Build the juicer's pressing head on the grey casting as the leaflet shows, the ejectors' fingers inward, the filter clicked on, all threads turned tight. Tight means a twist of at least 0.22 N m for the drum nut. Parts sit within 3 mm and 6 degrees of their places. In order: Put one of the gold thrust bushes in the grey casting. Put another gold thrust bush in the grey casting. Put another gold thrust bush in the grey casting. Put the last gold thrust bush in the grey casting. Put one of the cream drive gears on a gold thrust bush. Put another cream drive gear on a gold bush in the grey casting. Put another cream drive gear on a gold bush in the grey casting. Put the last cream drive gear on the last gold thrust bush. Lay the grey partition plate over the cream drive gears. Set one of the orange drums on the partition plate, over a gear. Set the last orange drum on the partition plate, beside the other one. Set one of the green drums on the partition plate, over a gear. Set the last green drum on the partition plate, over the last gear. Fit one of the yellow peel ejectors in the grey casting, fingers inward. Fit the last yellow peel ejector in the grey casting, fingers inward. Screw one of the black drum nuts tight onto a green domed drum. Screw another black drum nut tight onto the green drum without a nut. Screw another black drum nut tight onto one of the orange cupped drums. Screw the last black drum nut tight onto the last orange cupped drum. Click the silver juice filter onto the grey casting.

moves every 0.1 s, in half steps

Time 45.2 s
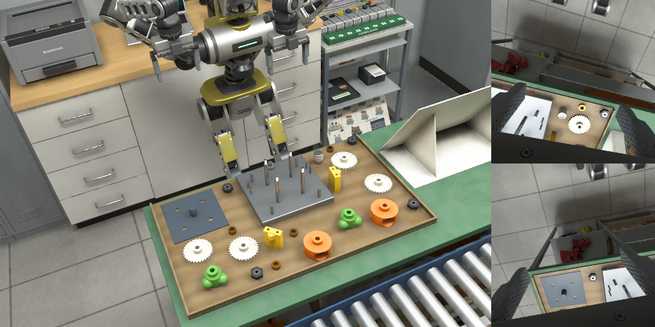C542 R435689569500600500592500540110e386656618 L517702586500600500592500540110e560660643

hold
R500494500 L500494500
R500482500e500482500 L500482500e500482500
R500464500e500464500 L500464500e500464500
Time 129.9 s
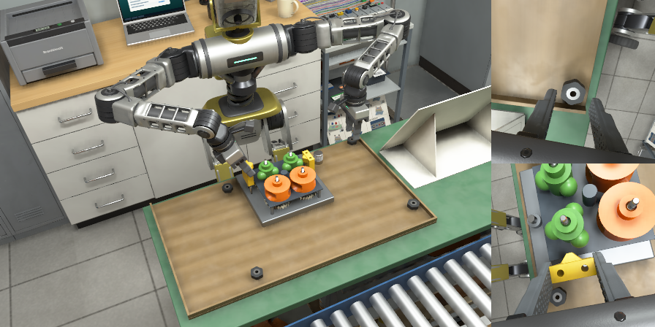C542 R482738512541590516536500407048e393685529 L567757565500600500472500596040e609692623

R500526500 L500528500
R500532500 L500524500
R500536500 L500520500
R500530500 L500514500
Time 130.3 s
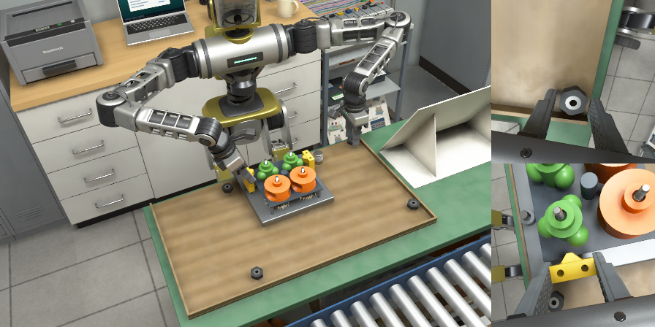C542 R483744512541590516535500406048e393688529 L567762565500600500472500596040e609693622

R500520500 L500510500
R500510500 L500508500
R500506500 L500506500
hold
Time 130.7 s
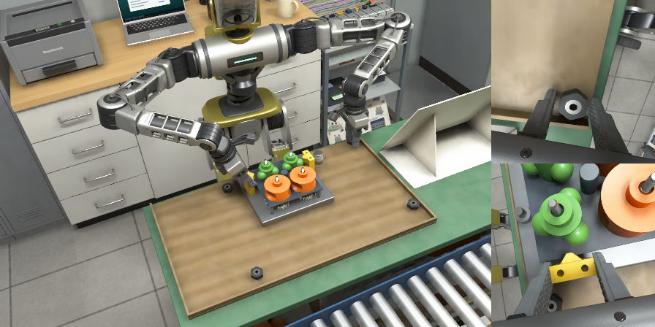C542 R483747512541590516535500406048e393689529 L567764565500600500472500596040e609693621

hold
R500500500500500500511 L500500500500500500477
hold
hold
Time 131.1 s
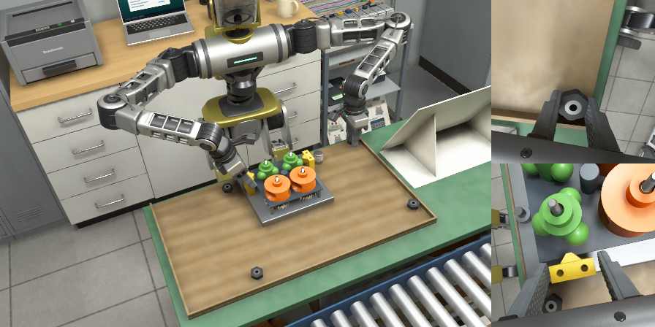C542 R483747512541590516535500406059e393689529 L567764565500600500472500596029e609693621

hold
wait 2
R500474500 L498474499500498500500
R500446500500498500500 L495446495500494500500
R497426503499490502500 L480426485500482500500
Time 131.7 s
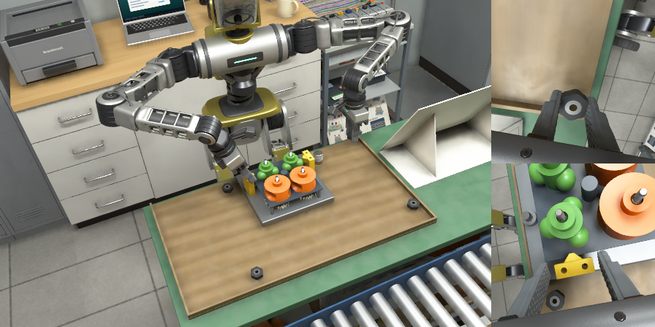C542 R482740512541590516537500407059e393687529 L566757564500600500468501595029e609692622

R493420504497480505500 L462418471500466502500e494464452
R487436505494462510500 L441420455502450500500e485448417
R479460507493444512482 L428428442502436500500e474442397
R475484508491434513500 L417438434500426500500
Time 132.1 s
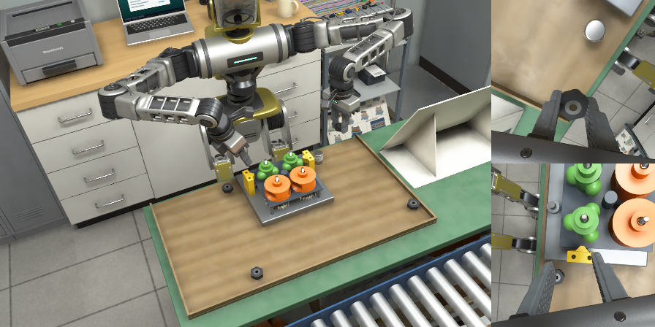C542 R479728513528593523565500424041e397681528 L552740553501600501433500574029e605682606

R474498511489430513500e525488492 L413446433498422500500
R472510511485428512500e517488496 L409456432498418500500
R472518511482424509500 L408462428499416502500
R470528512481420507500 L407468427499416502500
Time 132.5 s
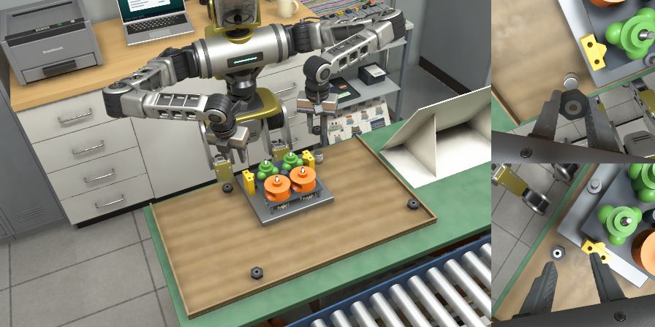C542 R473731515507598521595499470041e400680527 L533730538500600500402500522029e592672583

R469536510481418505500 L410474428498418500500
R469548510480418501500 L418482438500428500500e420468438
R470558512479418499500 L433490449500440500500
R474566511483424496500 L454500464498456500500
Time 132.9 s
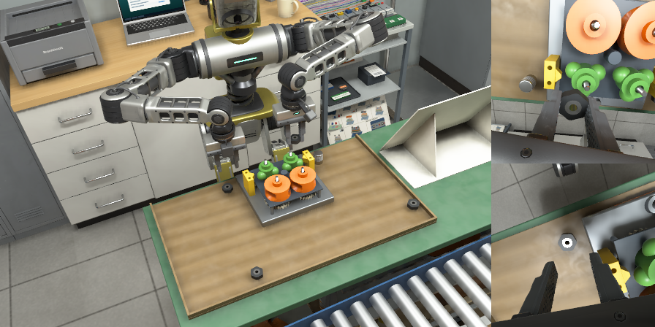C542 R466742518498600507595500531041e397684527 L516727526500600501404501472029e575665569

R480568509486438493500e469528510 L472508478498472500500
R487560505490460494500e477522508 L487508489
R493548504495480497500e491516504 L497502497500496500500
R497528503498492500500e500508500
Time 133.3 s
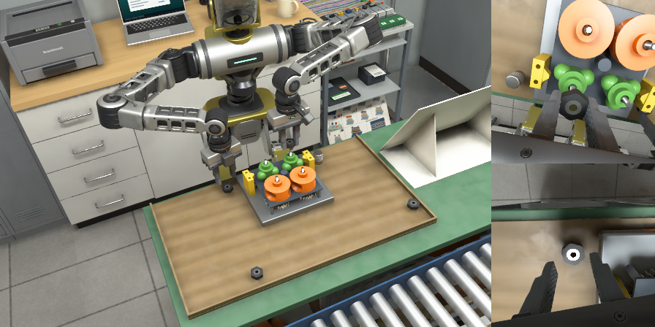C542 R464754519500600500584500555041e393689529 L514728524500600500407500464029e571665566

Re500504500
hold
R500500500 L500502500
hold
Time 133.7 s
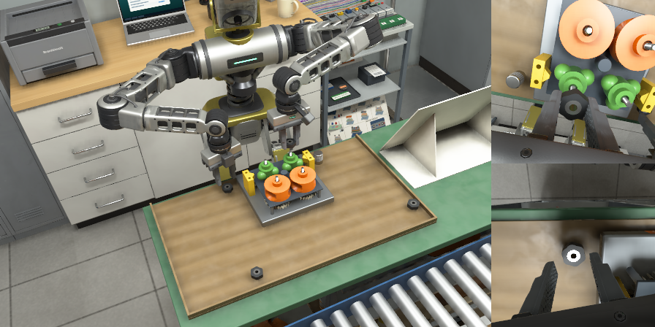C542 R464754519500600500584500555041e393689529 L514728524500600500407500464029e571665566

hold
L500512500
L500524500500502500500
L500528500
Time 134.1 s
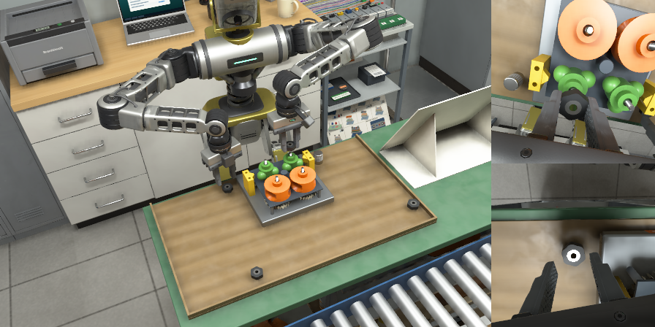C542 R464754519500600500584500555041e393689529 L514731524500600500407500464029e571667566

L500524500
L500520502
L500518500
L500512498
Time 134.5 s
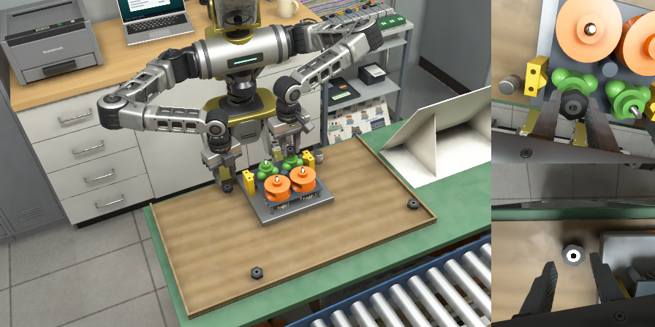C542 R464754519500600500584500555041e393689529 L514736524500600500407500464029e572669565

L500506500
hold
hold
L500502500498546500500
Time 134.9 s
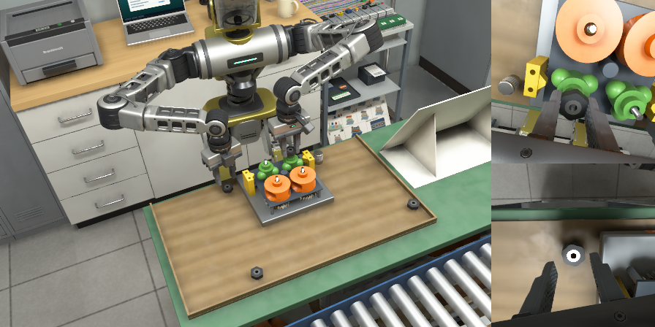C542 R464754519500600500584500555041e393689529 L514736524500600500405500468029e572669565

L500502500498592500500
L500502500500610500500e505514495
L500502500500612500500
L500502500498612500500
